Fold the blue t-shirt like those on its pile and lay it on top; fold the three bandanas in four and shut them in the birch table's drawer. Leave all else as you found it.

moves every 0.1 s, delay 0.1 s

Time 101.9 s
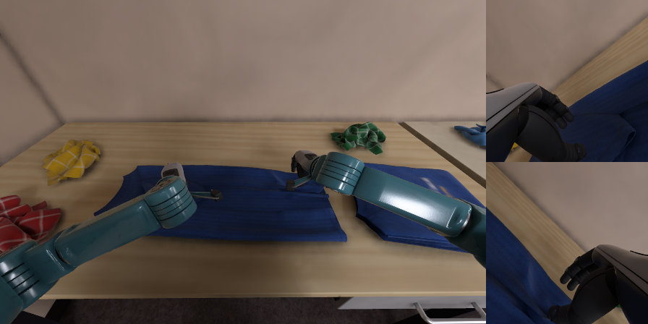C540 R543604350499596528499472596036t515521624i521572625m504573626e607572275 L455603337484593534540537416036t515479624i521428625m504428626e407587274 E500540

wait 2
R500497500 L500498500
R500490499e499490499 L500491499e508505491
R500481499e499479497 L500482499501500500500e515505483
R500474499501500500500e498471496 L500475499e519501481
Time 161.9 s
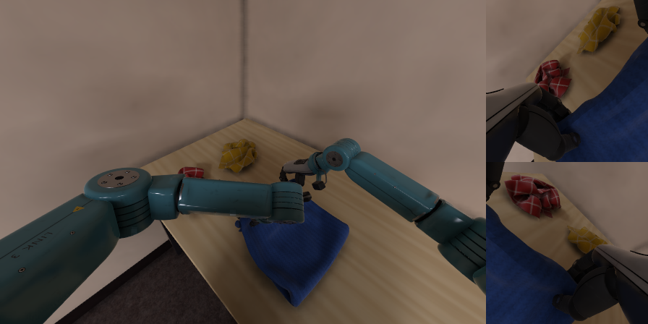C540 R542620354501600500432500573010t516537623i520562625m504562624e601578279 L506620321501600500568500427010t516463622i522439624m504437624e451565296 E500540

Rt502523490m500491497
hold
Ri500482493
Rt502524490
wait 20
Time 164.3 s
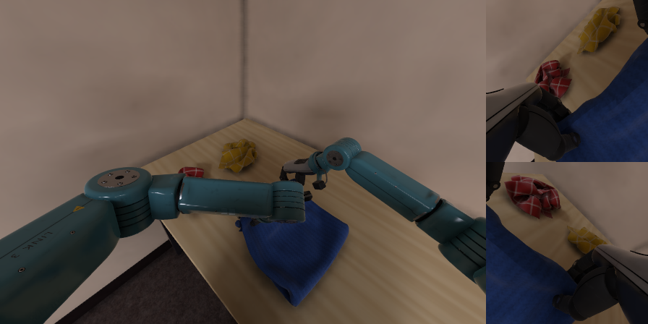C540 R541620354501600500432500573010t517536623i521562625m503561625e600579279 L506620321501600500568500427010t516463622i522439624m504437624e451565296 E500540

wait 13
R501495499 L500495499
R502489498 L502490498
R503482497 L503483496
R504478496 L504478495e505486503
R505476496 L505476495e505478504
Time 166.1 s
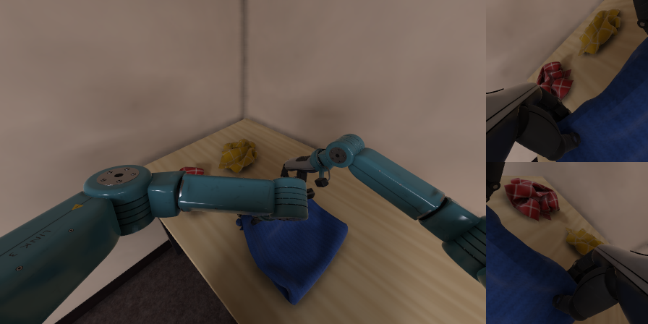C540 R542615353500600500432500573010t517536623i521562625m503561625e602576279 L507615320501600500568499427010t516463622i522439624m504437624e452562297 E500540

R504475496 L505476495e506474504
R504476496 L505476494e506474503
R504476497 L505475495e506475502
R504476497500500501500 L504475496500500501500e506475501
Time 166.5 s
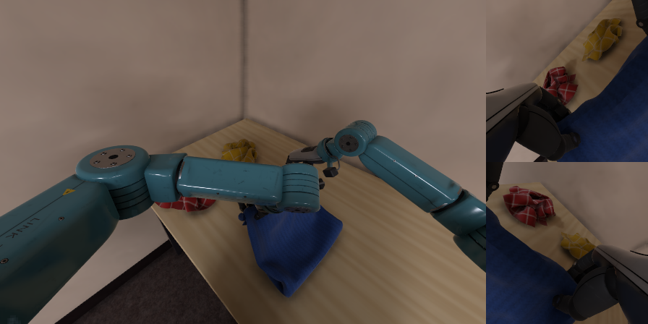C540 R544605351501600500432500573010t517536623i521562625m503561625e605572279 L509605318501600500568500427010t516463622i522439624m504437624e454551298 E500540

R503475497501501501500 L503475498501500502500e504474501
R502474498502501502500e506489501 L501475499502501502500e504474500
R502475499502501502500 L500475500502501502500e503474499
R501474500502501502500 L500475500502501502500e502475498
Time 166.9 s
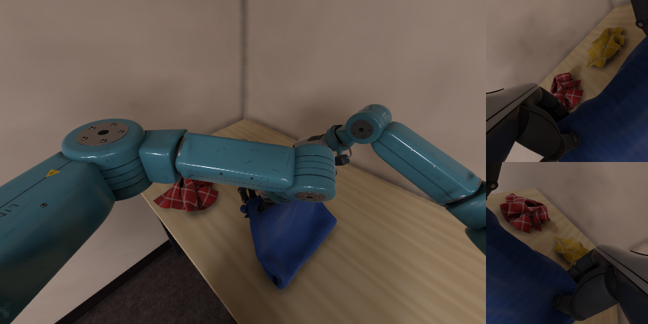C540 R545594350498600502433497574010t517536623i521562625m503561625e607568279 L510594317498600502567503426010t516463622i522439624m504437624e456540298 E500540

R501475499502501502500 L500476501502501502500e503475497
R502475499503501503500 L500475501502501502500e503475496
R502475499503501503500 L500475501503501503500e504475495
R502475500503502502500 L500475501503502503500e504478495
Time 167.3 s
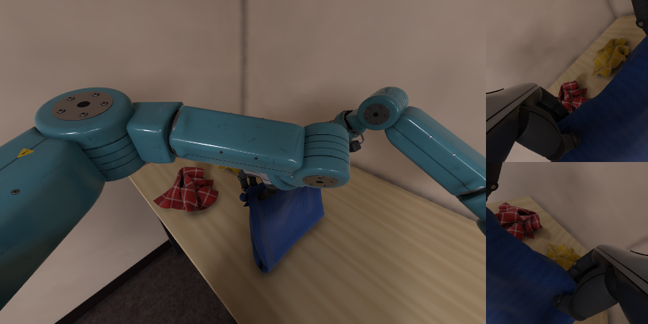C540 R546584350495600506434492575010t517536623i521562625m503561625e609564280 L510584318496600506566507426010t516463622i522439624m504437624e457530297 E500540

R501476501503503502500 L499475503503503503500e501479495
R501476501504504503500 L498476506504504503500e499476494
R502477501504505504500 L497477509504505503500t502479492m500508497e498473492
R503478501505506504500 L496477509505506504500e496477493
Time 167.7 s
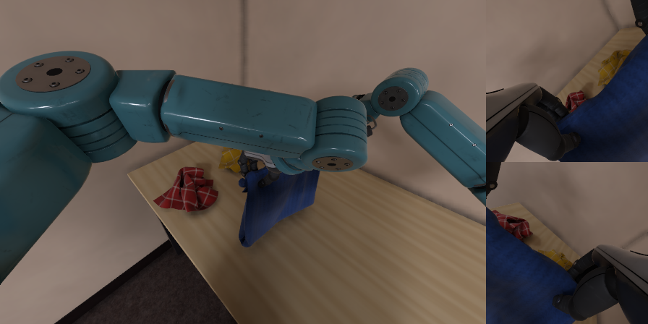C540 R546574350492599511438486577010t516537623i521562625m503561625e610562280 L509575320492599511562514423010t516463622i522439624m504437624e457521294 E500540

R503479502505506504500 L495478510505506504500i499515495e495484495
R502476503505506504500 L496477511505506503500i499516494m500509497e492484495
R502479501505507503500 L496480510505507503500t502479491
R502484501505509502500 L496484513505509503500i498517494
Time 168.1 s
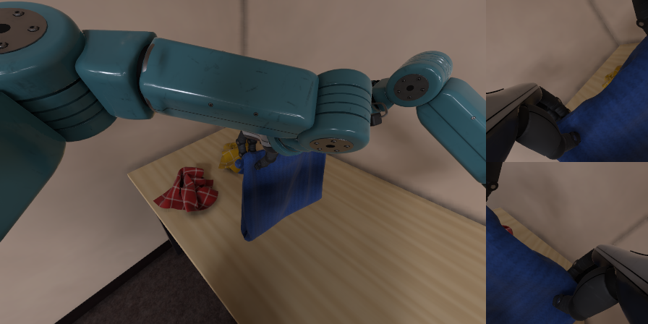C540 R547564351487597519446477581010t516537623i521562625m503561625e611559279 L507565325488597519554522419010t516462623i522439625m504437625e454513292 E500540

R503488501505511502500m501491496 L496488517505511503500t502478491e485497501
R503489501506512503500 L495489519506512502500m501509496e484499502
R503489500506512502500 L495490519506512502500i499518493
R503490500505511502500 L496490518506512502500
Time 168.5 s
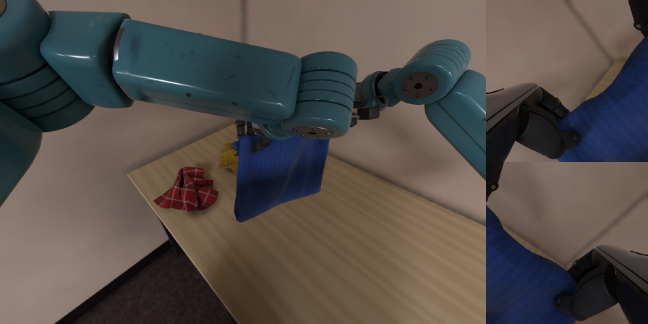C540 R548559352488595529460469586010t515537623i521561625m504562625e612559278 L505559332488595528540531414009t517462623i521439625m504437625e448512292 E500540

R503490500505512502500 L496490518505512502500m500510496
R503490501505512502500 L496490519505512502500
R502490500505511502500 L495490518505511502500
R502492500505509502500 L496492515505509501500
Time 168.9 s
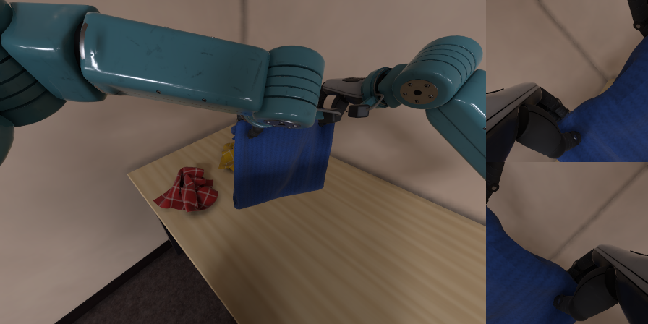C540 R549555352491592537476462589010t515537623i521561625m504562625e612558279 L504555340491593537524538411009t517462623i521439625m504438625e441511292 E500540

R502495500504507501500 L497494511504507501500
R501497500502504500500
hold
L500499500
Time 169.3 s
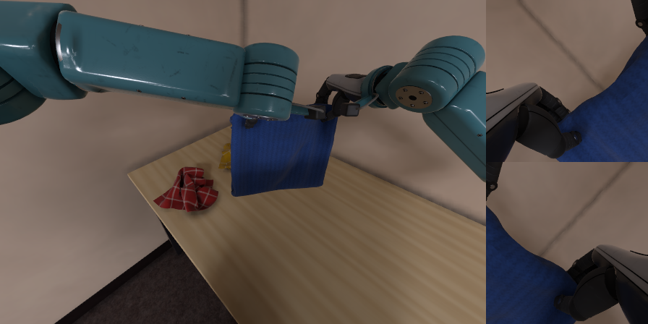C540 R550553353493591542484458589010t514537623i521561625m504562625e611558279 L503553344493591541516542411009t518462623i521439625m504438625e438511292 E500540

hold
hold
hold
hold
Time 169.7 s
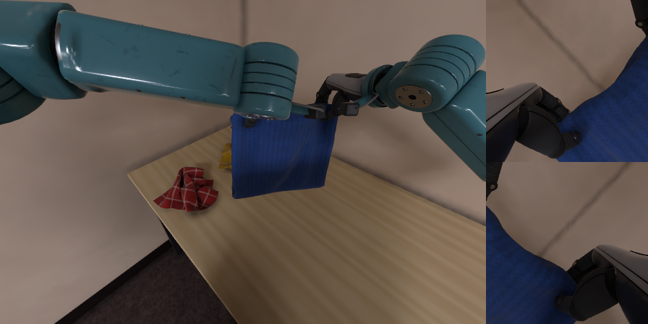C540 R550553353493591542484458589010t514537623i521561625m504562625e611558279 L503553344493591541516542411009t518462623i521439625m504438625e438511292 E500540

hold
hold
hold
hold
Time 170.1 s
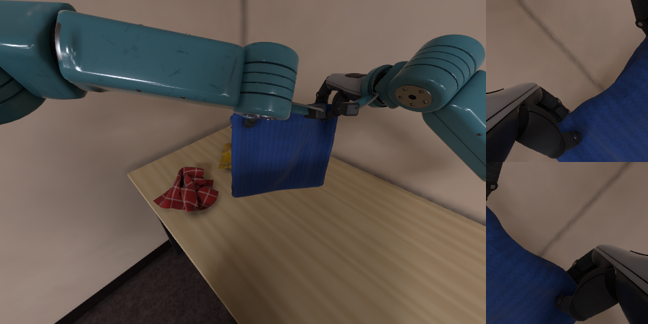C540 R550553353493591542484458589010t514537623i521561625m504562625e611558279 L503553344493591541516542411009t518462623i521439625m504438625e438511292 E500540

hold
hold
hold
hold
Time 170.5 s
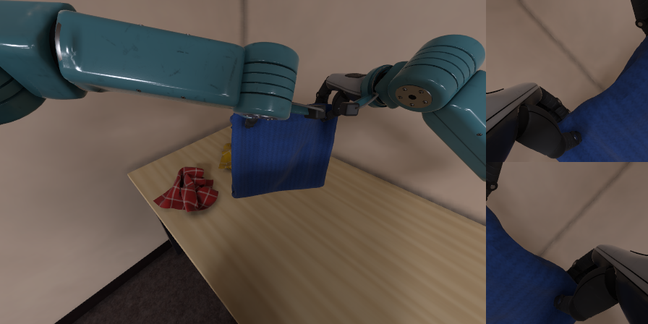C540 R550553353493591542484458589010t514537623i521561625m504562625e611558279 L503553344493591541516542411009t518462623i521439625m504438625e438511292 E500540

R500500500501503500500 L500500504501503500500
R500500501502505500500 L500500510502506500500
R499499502503508499500 L500500516503509500500
R499499502503510499500 L500499520504511499500e485503500
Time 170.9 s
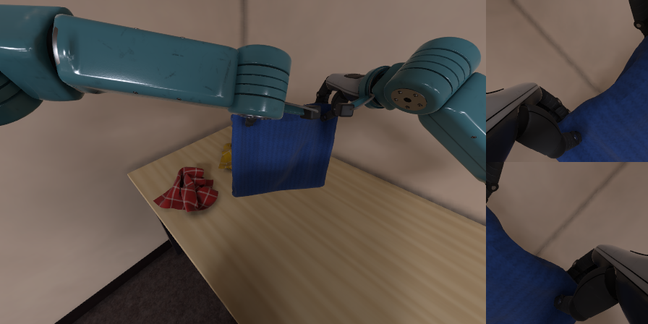C540 R550552353497589545491455589009t514537623i521561625m504562625e610559281 L503553349497589545507545411009t518462623i521439625m504438625e435512292 E500540

R499499501503511499500 L500499522504513499500
R499499501504511498500 L500499522504513500500
R499499502504511498500 L501499522504513500500
R498499502504511498500 L501499523504513499500
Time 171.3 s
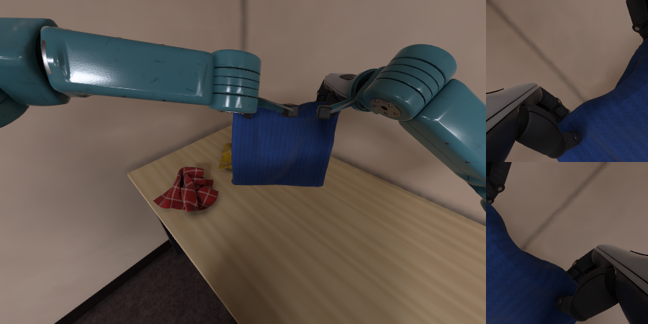C540 R550552354505587549502451587009t513537623i521561625m504562625e605559284 L504552357504587549493549413009t518462623i521439625m504439625e429515293 E500540

R499499502504511498500 L500499523504513499500
R498499502504511499500 L500499522504513499500
R499499501504511499500 L500499522504513499500e489509501
R499500501503511498500 L500499522504513499500e493506501
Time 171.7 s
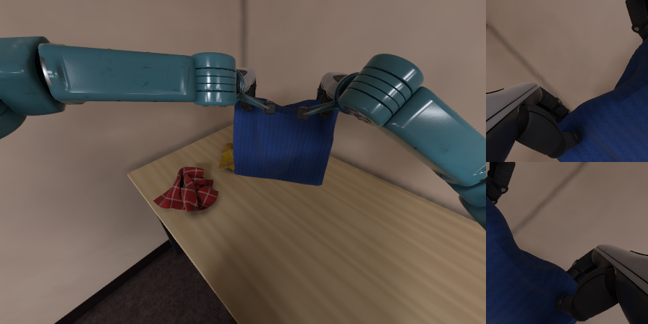C540 R550552355515584552515446583009t512537623i521561625m504562625e600559288 L505552367515585551478553418008t519462623i521439625m504439625e424519293 E500540

R498500502503511498500 L502499522504512499500e494508501
R496500502503511498500 L505500521503513498500e497511503
R495502502502511497500 L506502520503513498500e501511504
R495500502502511497500 L507501520503513498500e504507503
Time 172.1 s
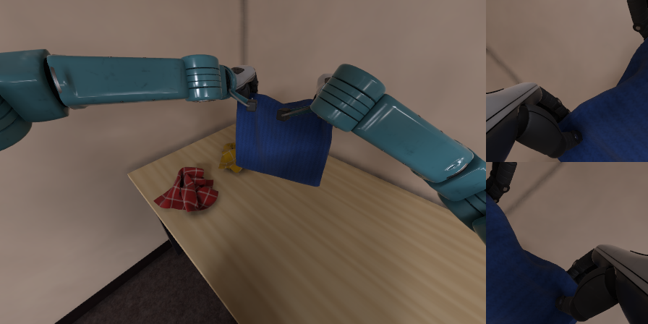C540 R549552356526582552526443578010t512537623i521560625m504562625e593558291 L507552376525582551464557426008t519462623i521439625m504439625e424523294 E500540

R495501501502511497500t506524490e484491509 L507501519503513498500t499477490e507506503
R493501502502510497500e490470508 L508501519503513498500e511502503
R493501502501509497500e497440505 L507502517503512498500e516496502
R496501501501510497500e495434502 L507503515502511498500
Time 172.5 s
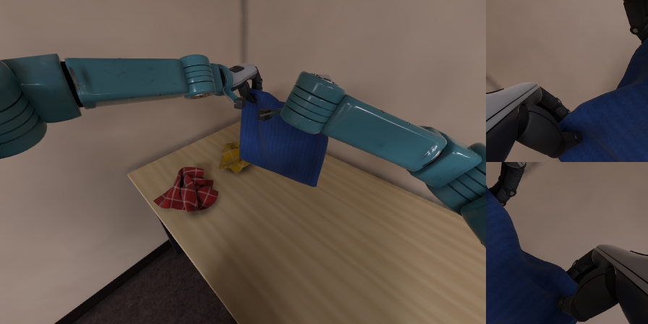C540 R546553357537579549534439572009t511537623i521560625m504562625e589545295 L510553384536579549453561436009t519462623i521438625m504439625e429523295 E500540

R500501501501510498500e488447500 L506503516502510497500
R498501501501509498500e483462500 L504497518503509497500
R497501501501508498500e480469500 L504495516503509498500
R497501501501507499500e483475499 L504496513503508499500
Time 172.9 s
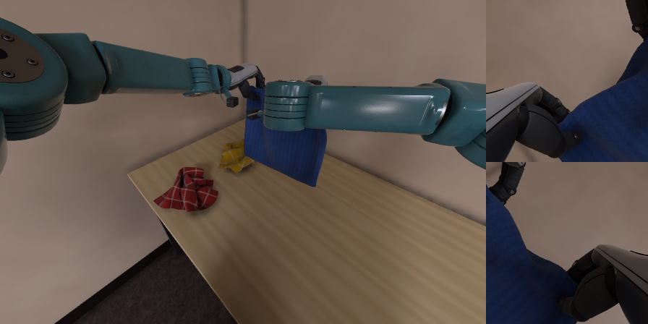C540 R546553357546576545541436565009t511537623i521560625m504562625e582527295 L512553390546577545447564445009t520462623i521438626m504439625e444517295 E500540

R497500501501506499500e485482499 L504500510502507499500
L502502506
hold
hold
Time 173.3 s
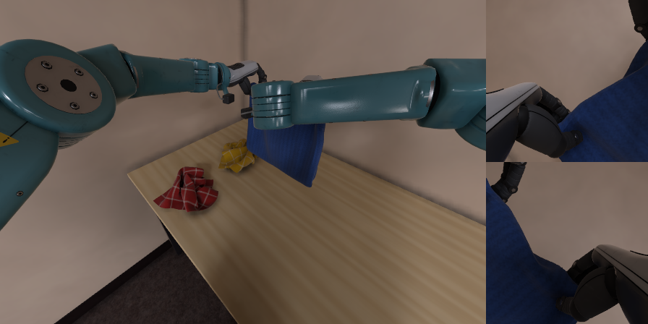C540 R545553357549575544544435562009t511537623i521560625m504562625e578522294 L514553393549575543444566450009t520462623i521438625m504439625e449523296 E500540

L500500500
hold
R500500500500501500500
hold
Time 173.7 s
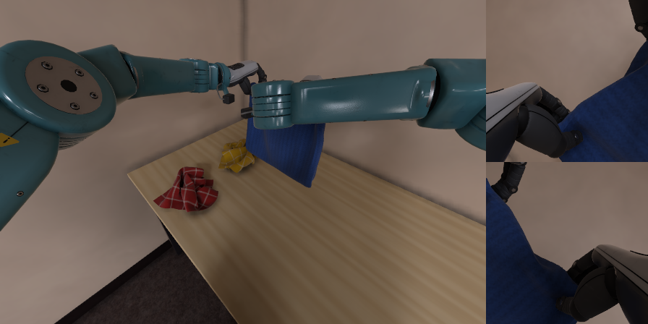C540 R545553357549576543544435562009t511537623i521560625m504562625e578522294 L514553393549575544444566450009t520462623i521438625m504439625e449523296 E500540

R500500500
L500500500
hold
hold
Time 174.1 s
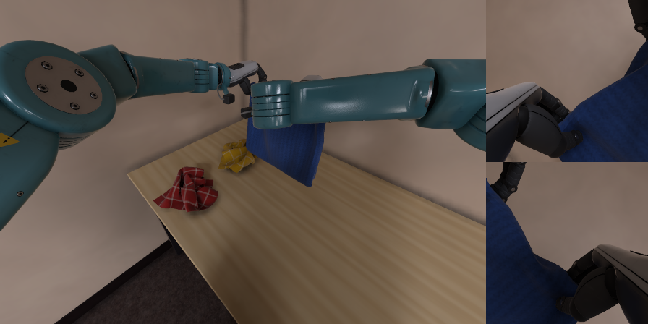C540 R545553357549576543544435562009t511537623i521560625m504562625e578522295 L514553393549575544444566450009t520462623i521438625m504439625e449523296 E500540

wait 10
B500500496
B500499489
B500498482
B500497476
B500496470
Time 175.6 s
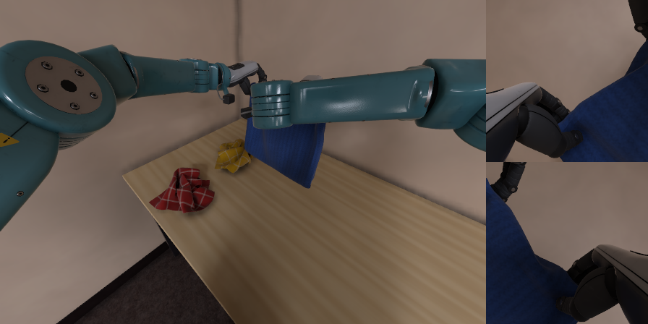C540 R545553357549575543544435562009t511537623i521560625m504562625e579522294 L514553393549575544444566450009t520462623i521438625m504439625e450523297 E500540

B501496464
B501495458
B501494452
Li499519493 B500494447
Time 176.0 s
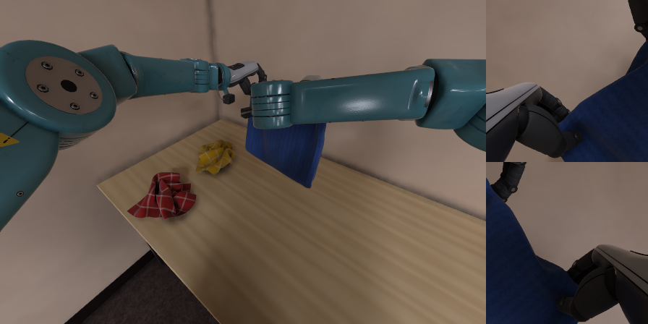C540 R545553357549575543544435562009t510537623i521560625m504562625e578522294 L514553393549575544444566449009t520462623i521438625m504439625e449523296 E500540

B500493442
B500493437
B501492433
Ri499484494 B501492429
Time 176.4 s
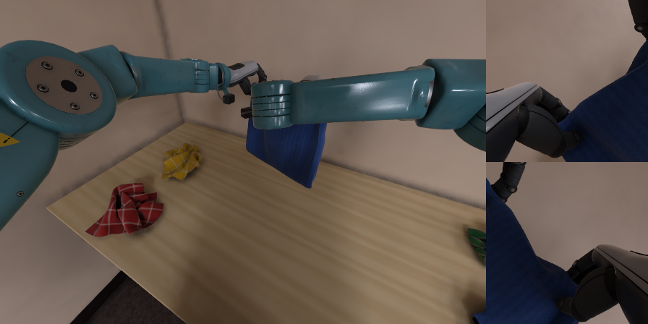C540 R545553357549575543544435562009t510537623i521559625m504562625e581522293 L514553393549575544444566449008t520463623i522439626m504440625e452523298 E500540

Rm500490496 B500491426
B500491423
B500491421
Rt508525490i499484494 B501491418
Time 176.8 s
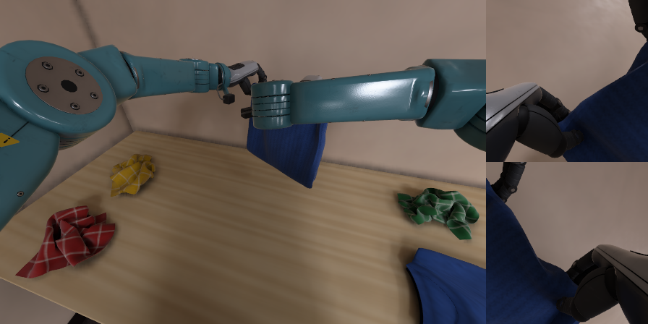C540 R545553357549575543544435562009t509536623i521559625m504562625e581522292 L514553393549575544444566450008t521463623i522439626m504440625e452523298 E500540

B501490417
Rm501489496 Lt498476490 B501490416
B500490416
B500490416
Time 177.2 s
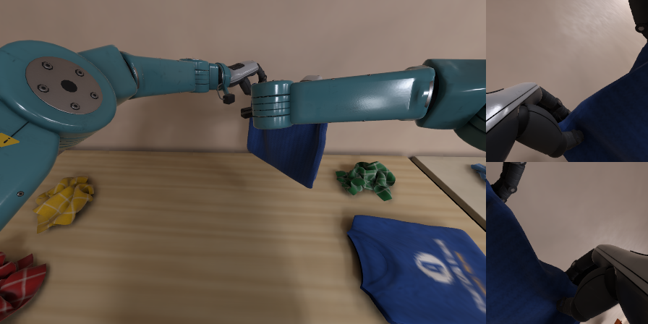C540 R545553357549576543544435562009t509536623i523558625m505561625e581522292 L514553393549576544444566449008t521463623i522439626m504440624e452523298 E500540

Lm500508497 B500490417
B500491417
B501491419
Rt509527490i497485494 Lt497475489i498519492m501507497 B501491422
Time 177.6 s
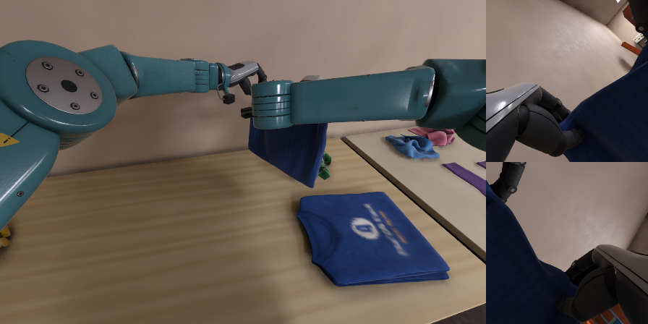C540 R545553357549576543544435562008t509536623i523557625m505561625e581522292 L514553393549576544444566449007t522463624i522439626m503441624e452523298 E500540

B501491425
B500491427
Rt510527489i500484494m499489496 B500492431
Ri500484493 B500493435
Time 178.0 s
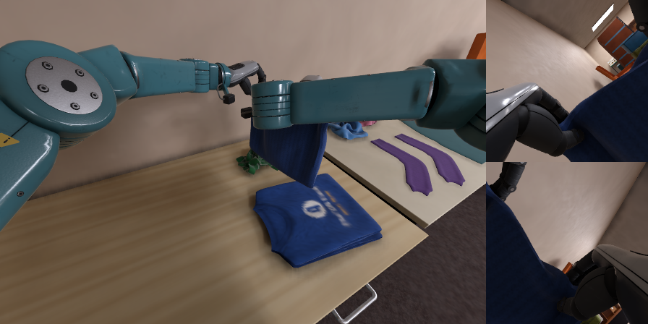C540 R545553357549575543544435562008t508536624i520557625m505561626e578522295 L514553393549575544444566450007t522462624i518439625m504442624e449523296 E500540

Rt510528488 B501493439
Ri498484493m500489495 B501493444
B500494450
B500495455
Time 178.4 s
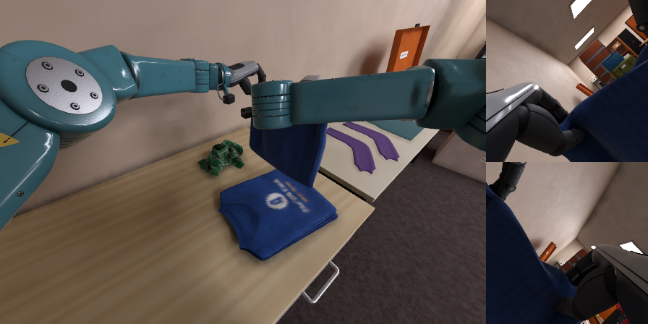C540 R545553357549576543544435562008t508535624i520557625m504560626e580522293 L514553393549575544444566450006t522462624i518440625m504442624e451523297 E500540

B500496461
B501496467
B501497473
B500498479
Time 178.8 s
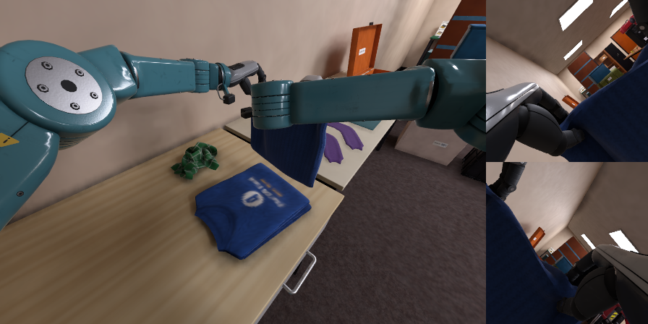C540 R545553357549576543544435562008t508535624i520557625m504560625e578522295 L514553393549575544444566450006t522462624i518439625m504442624e449523296 E500540

B500498486
B500499493
hold
hold
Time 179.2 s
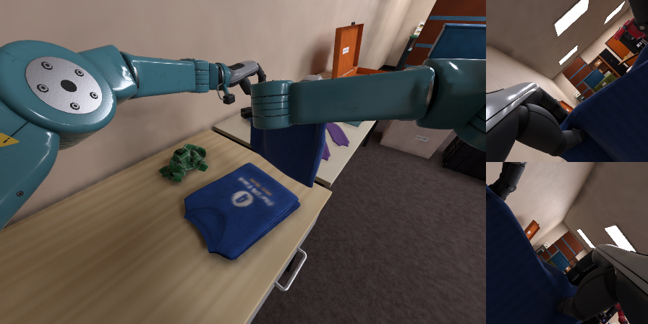C540 R545553357549575543544435562008t508535624i520557625m504560625e578522295 L514553393549575544444566450006t522462624i518440625m504442624e449523296 E500540

hold
hold
hold
hold
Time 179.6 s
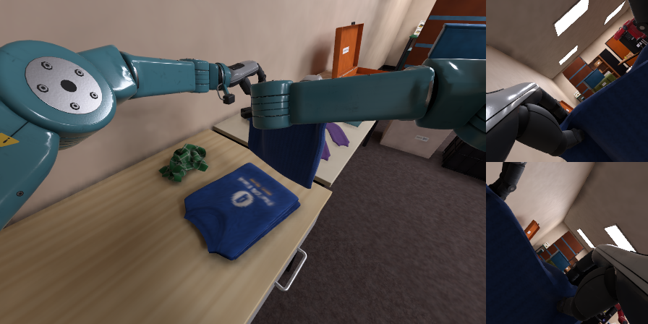C540 R545553357549575543544435562008t508535624i520557625m504560625e578522295 L514553393549575544444566450006t522462624i518440625m504442624e449523296 E500540

hold
hold
hold
hold
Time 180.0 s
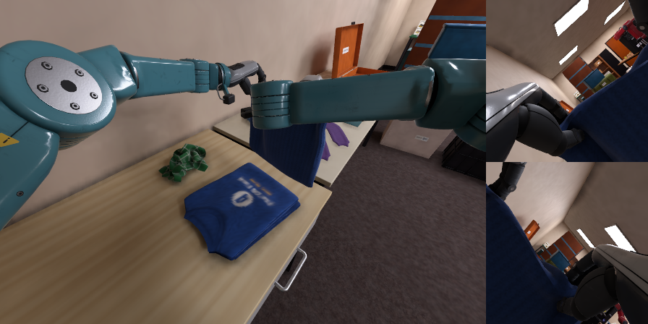C540 R545553357549575543544435562008t508535624i520557625m504560625e578522295 L514553393549575544444566450006t522462624i518440625m504442624e449523296 E500540

hold
hold
hold
hold
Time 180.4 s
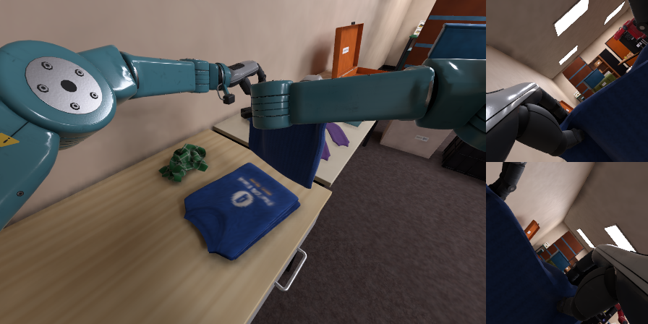C540 R545553357549575543544435562008t508535624i520557625m504560625e578522295 L514553393549575544444566450006t522462624i518440625m504442624e449523296 E500540

hold
hold
hold
R499505501 L498505501
R497510502e495499500 L497510502
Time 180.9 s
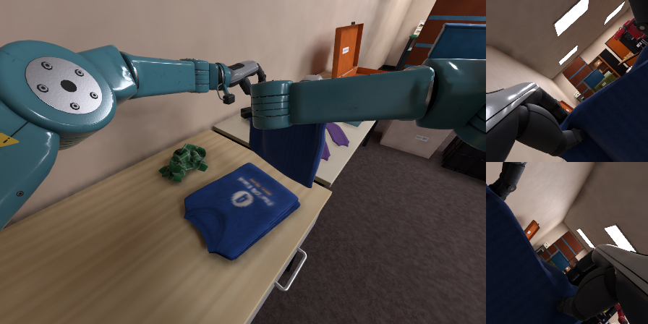C540 R545553357549575543544435562008t508535624i520557625m504560625e578522295 L514553393549575544444566450006t522462624i518440625m504442624e449523296 E500540

R495517503500500499500e493498501 L495517503
R494520503501500499500e489499502 L493520504501499500500e489517506
R493523504501499500500e489502503 L492522504501499499500e488521507
R493523504e490506503 L492523504e491521505
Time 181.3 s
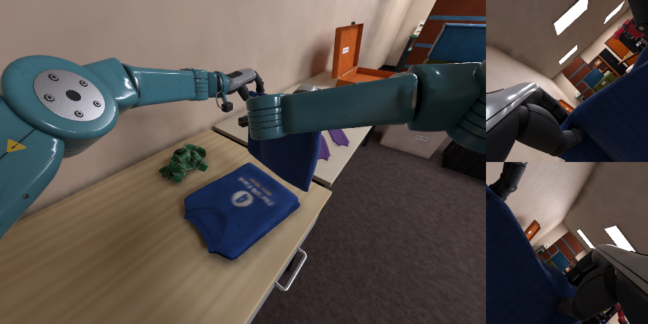C540 R543560359550575544543434562008t508535624i520557625m504560625e573522296 L512560394549575545444566450006t522462624i518440625m504442624e445530298 E500540

R495524502e492510504 L494524503e494521504
R496524500 L495524501500500501500e493519503
R495522498499500501500 L494522498499500501500
R494521495 L494521495499500501500
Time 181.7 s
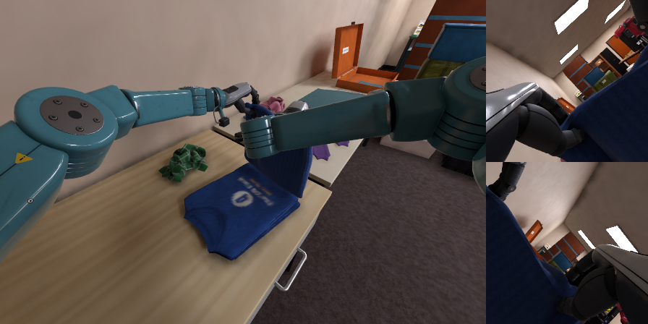C540 R541570360549575544543435562008t508535624i520557625m504560625e570527297 L509570395549575545444566450006t522462624i518440625m504442624e442537299 E500540

R491517490498500501500 L490518491499500502500
R487514487497499502500 L487514488498500502500e472500498
R484511485497499502500 L483510486498500502500
R483511484497499502500 L483510485497500503500
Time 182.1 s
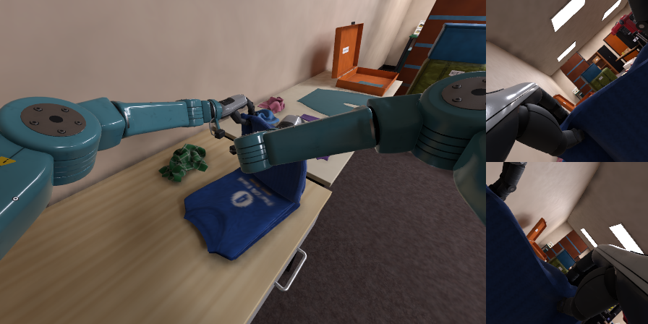C540 R536578354547578542544438565008t508535624i520557625m504560625e568531298 L504578390547577543443563448006t522462624i518440625m504442624e432538299 E500540

R484511485497499502500 L484510485
R485511485497499502500e488501501 L484511485498500502500
R485512486497499502500e487497500 L484512485497500503500
R485512486497500502500e486499500 L484512486497501503500
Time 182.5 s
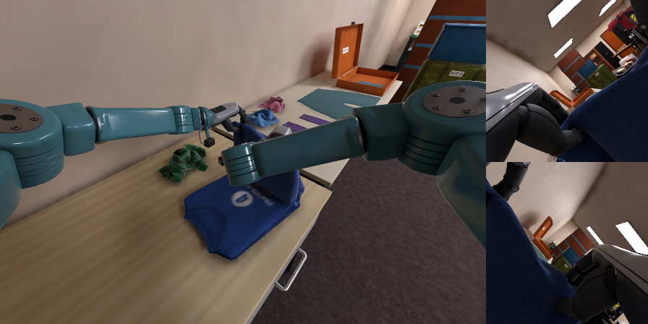C540 R530582349544580540544441568008t508535624i520557625m504560625e563532299 L498582384544580541441560446006t522462624i518440625m504442624e422537297 E500540

R486514487497500502500e487502500 L485514487498501502500
R486516487497500502500e487506501 L486517487497500502500
R486517488497499502500e489508501 L486517488497500503500
R487517488497499502500e490508501 L487517488497500503500
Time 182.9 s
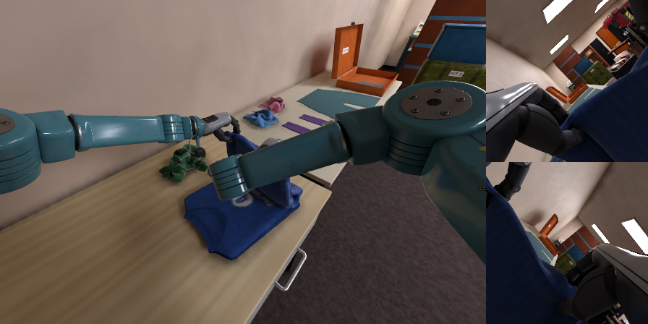C540 R524588343542583537545445570008t508535624i520557625m504560625e558534299 L492588379542583538439556444006t522462624i518440625m504443624e415539295 E500540

R488515488498499502500e489506500 L487516488498500502500
R487516487498500502500e490509500 L486517487498500502500
R486516487497500503500e490510500 L486516488498500503500
R486517488497499503500e490510500 L486517488497500503500
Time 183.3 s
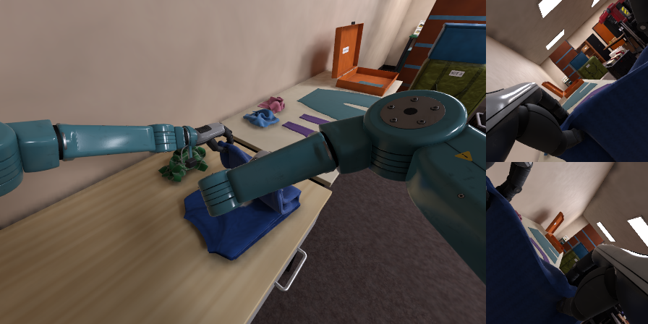C540 R518595338539585535546449572008t508535624i520557625m504560625e553538299 L486595374539585536437553443006t522462624i518440625m504443624e409541292 E500540

R487516488497499502500e490509499 L487516488497500503500
R487516488497500502500e490510499 L487516488497500503500
R488517488497500503500 L487517489497500503500
R488519489497500503500 L488520489497500503500
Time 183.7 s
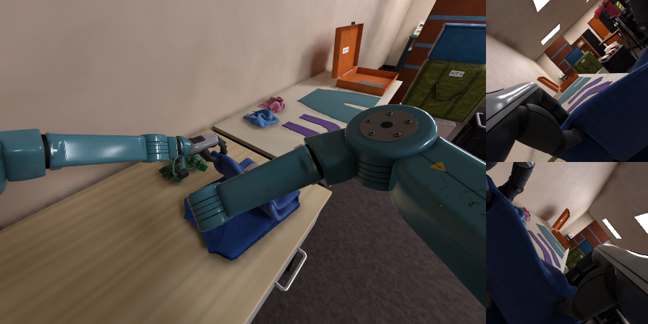C540 R512603333535588532547454575008t508535624i520557625m504560625e549542299 L480603368535588532435547441006t522462624i518440625m504443624e404542290 E500540

R489519490497500503500 L488519490498500503500
R489518490498500503500 L488519490497500503500
R488518490498500503500 L488518490497500503500
R489519490497500503500e494519497 L489518490497500503500
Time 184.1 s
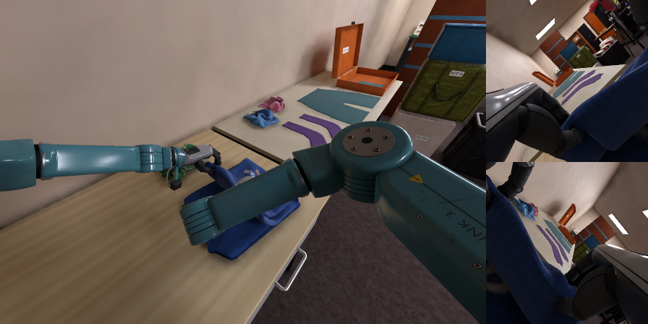C540 R507611328532590529549459577008t508535624i520557625m504560625e545548298 L475611364531591528433542439006t522463624i518440625m504443624e401544288 E500540

R489519489497500503500e496521497 L489519490497500503500
R490519490497500503500e496521496 L489520491498500503500
R490520491497500503500e496521496 L489521491498500503500
R490520492498500503500e497521495 L490519492497500502500
